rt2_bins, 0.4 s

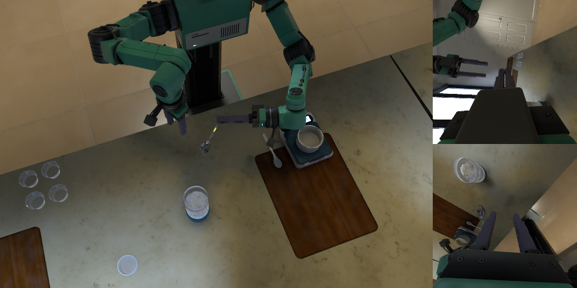R 476 -246 309, 2 1 -100, -87 -49 -2, 39. L 466 -106 241, -32 -94 -7, -19 14 -97, 2. Camera 1028 -317 1363, -40 14 -91, 33 94 0

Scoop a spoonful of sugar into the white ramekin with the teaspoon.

0 128 116 128 128 129 128 130 146 93 131 141 150 182 254
